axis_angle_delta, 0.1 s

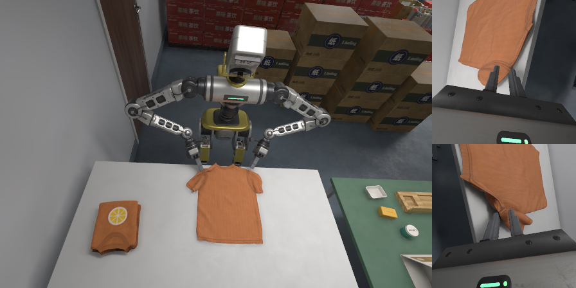R 282 -145 841, 67 43 -60, 66 0 75, 21. L 257 144 841, 67 -43 -60, -67 0 -75, 22. Base. Camera 935 -180 1892, -62 9 -78, 2 99 10

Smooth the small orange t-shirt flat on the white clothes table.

right position: -0.8 -1.0 0.9; rotation: 0.55 0.60 0.59 2.5
left position: -0.7 1.0 0.9; rotation: -0.53 0.48 -0.70 2.9
base: 0.0 0.0 0.0
